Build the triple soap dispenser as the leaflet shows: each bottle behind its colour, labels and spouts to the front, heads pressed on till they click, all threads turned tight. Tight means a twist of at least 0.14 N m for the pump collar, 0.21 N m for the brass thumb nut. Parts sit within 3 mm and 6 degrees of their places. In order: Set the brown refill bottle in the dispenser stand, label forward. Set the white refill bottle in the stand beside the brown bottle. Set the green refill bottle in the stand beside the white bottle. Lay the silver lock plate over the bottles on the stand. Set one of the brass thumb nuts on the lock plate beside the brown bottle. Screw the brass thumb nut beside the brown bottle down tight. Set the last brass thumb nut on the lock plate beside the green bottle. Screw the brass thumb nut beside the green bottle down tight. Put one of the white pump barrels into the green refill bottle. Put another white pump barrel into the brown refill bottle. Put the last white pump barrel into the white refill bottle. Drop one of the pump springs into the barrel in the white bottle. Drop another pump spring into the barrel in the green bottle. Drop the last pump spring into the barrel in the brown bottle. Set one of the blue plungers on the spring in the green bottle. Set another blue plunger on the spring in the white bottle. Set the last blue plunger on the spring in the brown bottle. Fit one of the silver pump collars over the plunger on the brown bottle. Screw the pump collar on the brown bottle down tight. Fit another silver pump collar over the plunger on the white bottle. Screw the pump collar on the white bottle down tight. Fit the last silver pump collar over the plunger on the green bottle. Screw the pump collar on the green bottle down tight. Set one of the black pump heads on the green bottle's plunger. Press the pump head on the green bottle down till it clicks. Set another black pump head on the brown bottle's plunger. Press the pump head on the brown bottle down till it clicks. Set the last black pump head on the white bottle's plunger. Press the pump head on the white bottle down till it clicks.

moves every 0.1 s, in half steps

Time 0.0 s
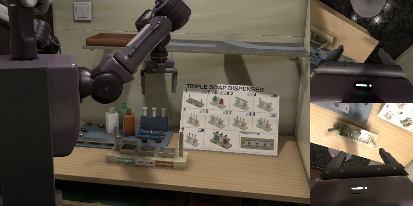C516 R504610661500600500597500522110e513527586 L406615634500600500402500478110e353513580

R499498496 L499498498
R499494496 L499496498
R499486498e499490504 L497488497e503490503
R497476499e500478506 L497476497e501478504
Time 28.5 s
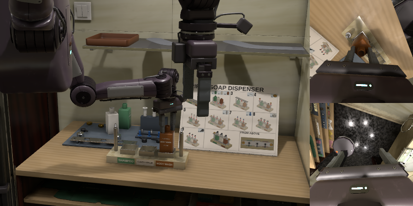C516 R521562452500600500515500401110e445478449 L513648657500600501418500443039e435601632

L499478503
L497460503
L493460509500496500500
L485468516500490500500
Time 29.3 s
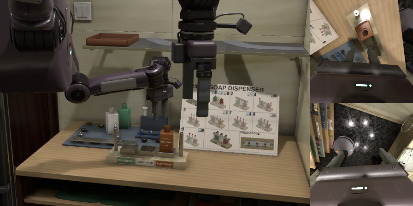C516 R520562452500600500515500401110e445478449 L504638669501600501433501425039e428600639

L454508560500466500500
L454510560500464500500
L454510560500464500500
L454510560500466500500
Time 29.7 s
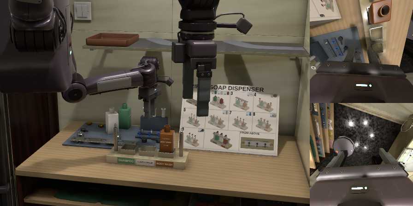C516 R521562452500600500515500401110e445478449 L494641682501600500456501410039e424600641

L454510560500466500500e494502500
L453510558500464500500e497502497
L453510558500464500500
L454508560502466499500
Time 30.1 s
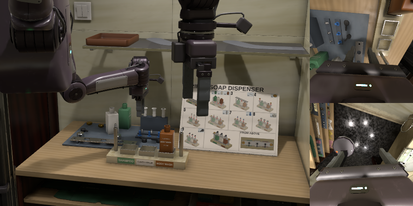C516 R520562452500600500515500401110e445478449 L484643695501600500483500402039e423600641

L454504560502466499500
L453502558500466500500
L454500560500466500500
L454500560500464500500
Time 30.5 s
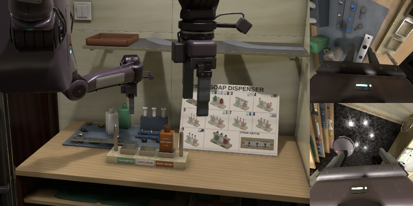C516 R520562453500600500515500401110e445478449 L474644708501600500510500400039e424598644

L454500560500464500500
L454498560501466502500e514488516
L456500559501466502500e517488517
L453502558500464500500e520484525
